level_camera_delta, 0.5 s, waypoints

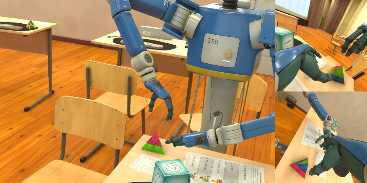R 135 592 1341, 1 100 0, 72 -1 -70, 84, tips 15 -3 125, 21 96 126, 4 97 125. L 200 662 1250, -53 47 71, 80 0 60, 47, tips 15 -4 124, 15 -89 125, 6 -44 74. Camera 764, 3 35 94, 100 -7 0

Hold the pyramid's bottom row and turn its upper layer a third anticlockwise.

done
